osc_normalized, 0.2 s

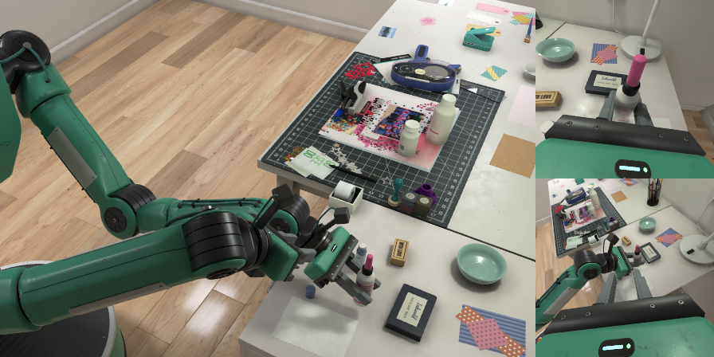R 822 109 259, 24 73 -64, 95 -32 0, 32. L 919 228 72, 86 -2 -51, -3 -100 -1, 31. Camera 1062 -438 946, -35 65 -67, 88 48 1

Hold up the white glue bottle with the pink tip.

[0.000, 0.000, 0.000, 0.000, 0.000, 0.000, 0.41, -0.106, -0.142, 0.125, 0.002, 0.042, -0.188, 1.00]
